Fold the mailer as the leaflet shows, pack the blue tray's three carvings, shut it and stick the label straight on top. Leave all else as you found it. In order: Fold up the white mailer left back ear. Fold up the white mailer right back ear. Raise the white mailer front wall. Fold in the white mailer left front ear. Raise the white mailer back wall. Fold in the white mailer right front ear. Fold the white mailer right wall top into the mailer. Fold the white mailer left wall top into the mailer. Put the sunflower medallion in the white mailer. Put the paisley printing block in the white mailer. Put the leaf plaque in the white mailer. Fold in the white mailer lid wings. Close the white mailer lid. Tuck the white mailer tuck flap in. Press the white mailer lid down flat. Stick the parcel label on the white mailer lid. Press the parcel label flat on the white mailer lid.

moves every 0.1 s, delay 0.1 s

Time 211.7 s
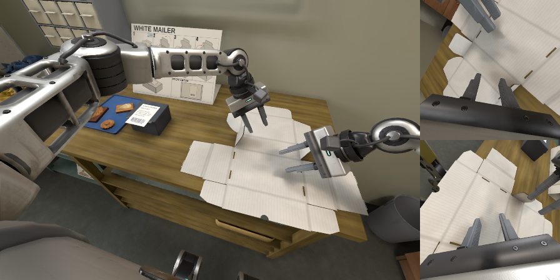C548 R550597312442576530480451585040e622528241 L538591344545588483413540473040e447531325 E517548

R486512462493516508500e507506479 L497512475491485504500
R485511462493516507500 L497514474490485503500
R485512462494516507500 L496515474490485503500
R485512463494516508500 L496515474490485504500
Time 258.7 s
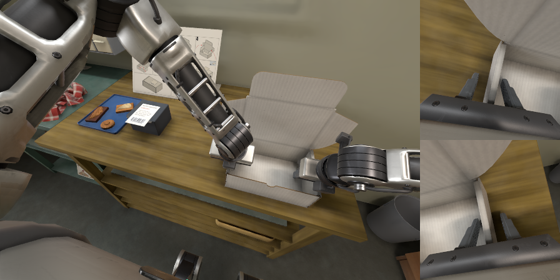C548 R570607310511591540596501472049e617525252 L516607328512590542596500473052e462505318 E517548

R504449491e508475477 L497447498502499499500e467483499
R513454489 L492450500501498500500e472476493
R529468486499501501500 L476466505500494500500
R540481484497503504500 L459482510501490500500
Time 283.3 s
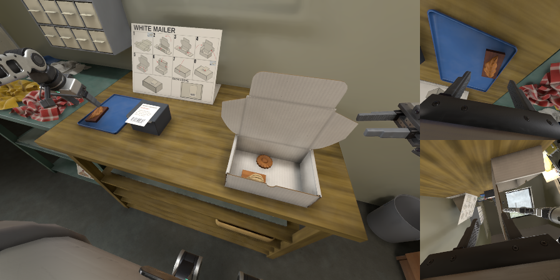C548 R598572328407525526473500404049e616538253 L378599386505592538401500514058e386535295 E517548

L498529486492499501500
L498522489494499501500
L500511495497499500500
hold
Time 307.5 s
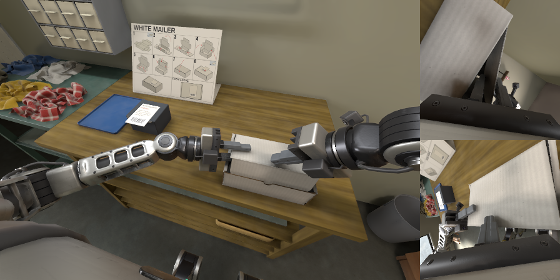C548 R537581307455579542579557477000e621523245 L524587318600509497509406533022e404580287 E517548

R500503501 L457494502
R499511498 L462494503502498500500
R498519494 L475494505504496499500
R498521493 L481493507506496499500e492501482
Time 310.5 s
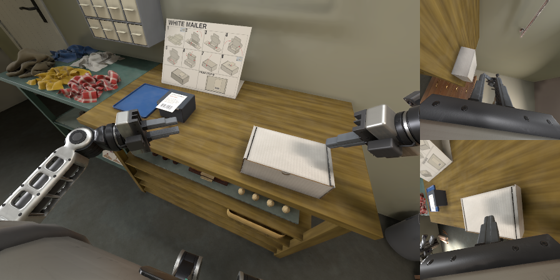C548 R574578317465582545583550476000e624524228 L477574330596500528500400500022e396587245 E517548

B470498536
L502500501 B486499518
R502501501 L502501502
L502501502
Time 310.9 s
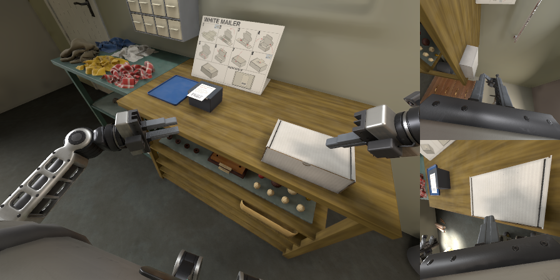C547 R574578317465582546583549476000e625524228 L478573330596500528500400500022e397587250 E517548

hold
hold
hold
L504500520500492500518
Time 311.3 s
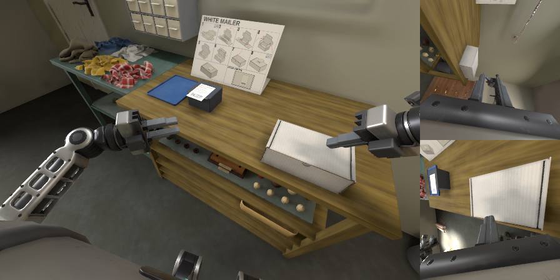C548 R574578317465582545583550476000e625524228 L478574330596500528500400500022e397587250 E517548

L507500540500484500500
L508500546500481500500e504502522
L507500546500481500500e500498525
L505501543500482500500e499495527
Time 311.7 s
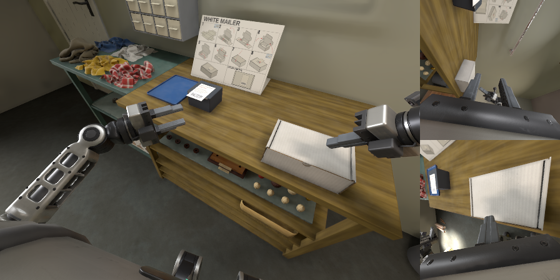C548 R574578317465582545583550476000e625524228 L481574346587500549500400500040e399588259 E517548

L505501539500483500500e501496526
L505499537500484500500e519510519
L504498537500484500500e544527511
L505500538500484500500e560532507
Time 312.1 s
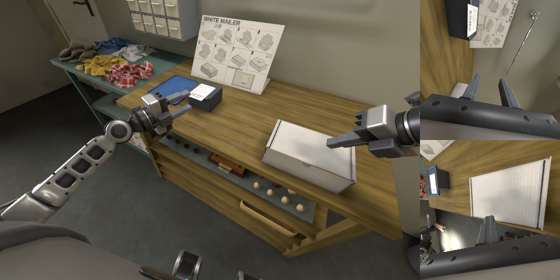C548 R574578317465582545583550476000e625524228 L484573363573500569500400500040e408592268 E517548

L505501541500482500500
L504501539500483500500
L503501523500490500500
L501500507500496501500
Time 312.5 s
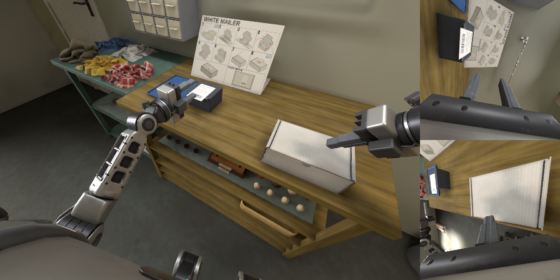C548 R574578317465582545583550476000e625524228 L486574380555499584499400500040e432600271 E517548

hold
hold
L493519505
L486536509
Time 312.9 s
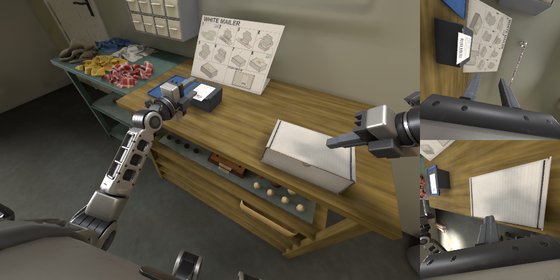C548 R574578317465582545583550476000e625524228 L486574381553500585500400499040e431600271 E517548

L484542511499501499500
L487540514
L497531523
L507519531
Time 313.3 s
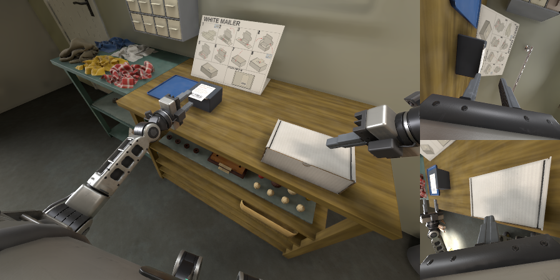C548 R574578317465582545583550476000e625524228 L480592387554500584499400501040e416592279 E517548

L510508527
L508502517
L505500507
hold
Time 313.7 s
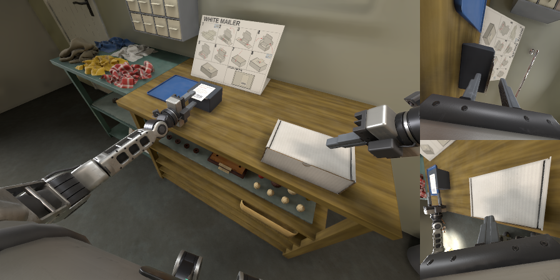C548 R574578317465582545583550476000e625524228 L484595397554500584499400500040e417587289 E517548

hold
hold
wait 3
L501501500
hold
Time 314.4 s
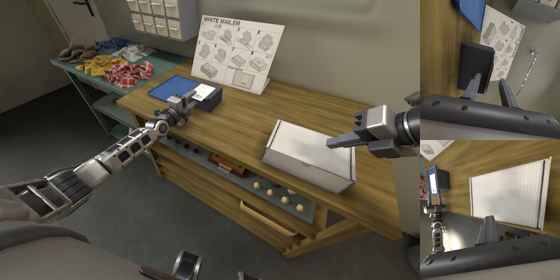C548 R574578317465582545583550476000e625524228 L484595397554500584499400501040e417587289 E517548

hold
hold
L500499500500500500460
hold
hold
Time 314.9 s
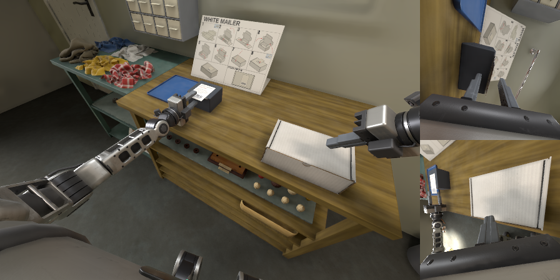C548 R574578317465582545583550476000e625524228 L484595397554500584499400501007e418587289 E517548

hold
hold
hold
L500500500500500500500
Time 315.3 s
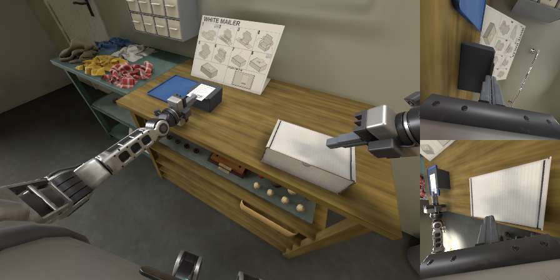C548 R574578317465582545583550476000e625524228 L484595397554500584500400500000e418587289 E517548

hold
Le503503498
hold
L500501500
hold
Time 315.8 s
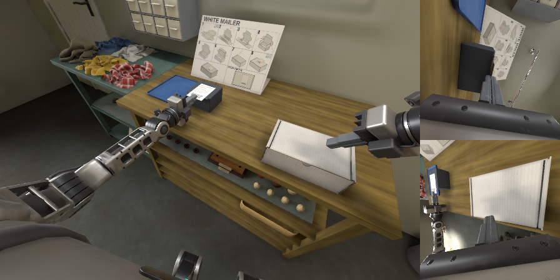C548 R574578317465582545583550476000e625524228 L484595397554500584500400500000e418588289 E517548

Le503503498
hold
hold
hold
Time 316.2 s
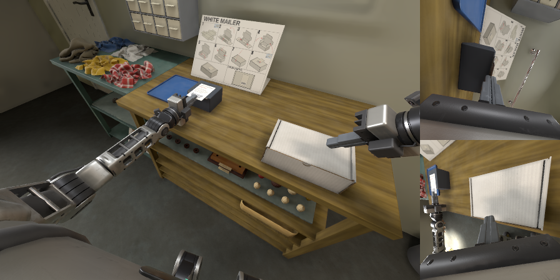C548 R574578317465582545583550476000e625524228 L484595397554500584500400500000e419589288 E517548

hold
Le503502498
Le504502498
Le504503498
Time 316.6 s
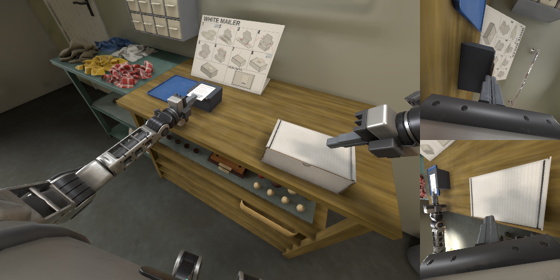C548 R574578317465582545583550476000e625524228 L484595397554500584500400500000e419589288 E517548

Le504503498
Le505503497
Le505504497
Le506504497
Le506505496
L499496499e502502497
L498490497e496499498
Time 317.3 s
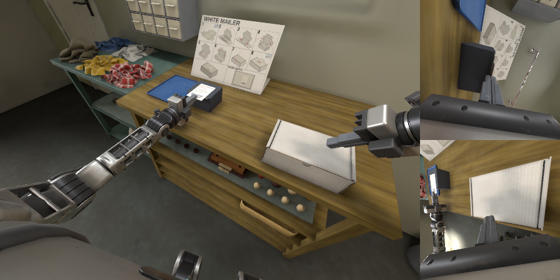C548 R574578317465582545583550476000e625524228 L484595397554500584500400500000e419589288 E517548

L501476491e480487504
L508462486
L521460475500499500500
L534467464500498499500
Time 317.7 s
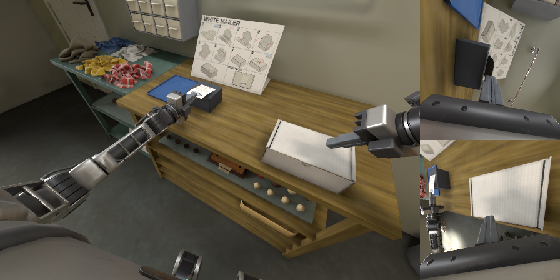C548 R574578317465582545583550476000e625524228 L486587393554503584502400502000e411582291 E517548

L539489463
L541500465498500500500
L541501465498499501500
L541499465
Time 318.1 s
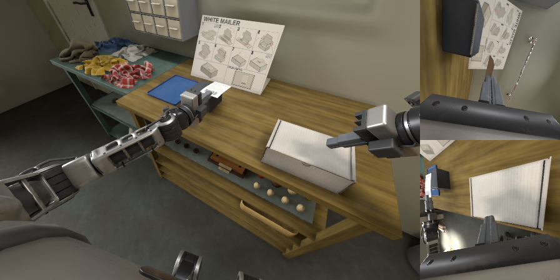C548 R574578317465582545583550476000e625524228 L504581376553503585501400503000e415585291 E517548

L541500465499500501500
L540500465498500501500e528513498
L540499465498500501500e531512497
L541499465499500501500e535513494
